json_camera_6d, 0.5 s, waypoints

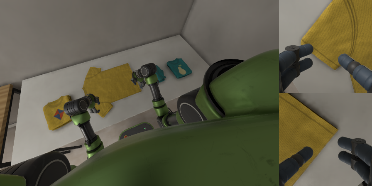R -10 -68 768, 0 43 90, 90 39 -19, 36, tips 0 -27 146, 12 26 147, -12 26 147. L -308 101 687, 0 43 90, 0 -90 43, 36, tips 0 27 145, 12 -26 147, -12 -26 147. Base. Camera 764, 0 -43 -90
{"right": {"position": [-0.010, -0.068, 0.768], "rotation": [0.430, -0.815, 0.389, 0.903, 0.387, -0.186], "gripper": 0.036, "thumb": [0.000, -0.027, 0.146], "index": [0.012, 0.026, 0.147], "middle": [-0.012, 0.026, 0.147]}, "left": {"position": [-0.308, 0.101, 0.687], "rotation": [-1.000, -0.003, 0.002, 0.004, -0.902, 0.433], "gripper": 0.036, "thumb": [0.000, 0.027, 0.145], "index": [0.012, -0.026, 0.147], "middle": [-0.012, -0.026, 0.147]}, "base": [0.000, 0.000, 0.000]}

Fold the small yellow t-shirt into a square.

{"right": {"position": [-0.022, -0.046, 0.833], "rotation": [0.363, -0.842, 0.399, 0.932, 0.330, -0.152], "gripper": 0.036, "thumb": [0.000, -0.027, 0.146], "index": [0.012, 0.026, 0.147], "middle": [-0.012, 0.026, 0.147]}, "left": {"position": [-0.293, 0.151, 0.738], "rotation": [-1.000, 0.025, -0.010, -0.027, -0.903, 0.429], "gripper": 0.037, "thumb": [0.000, 0.028, 0.146], "index": [0.012, -0.026, 0.147], "middle": [-0.012, -0.026, 0.147]}, "base": [0.000, 0.000, 0.000]}
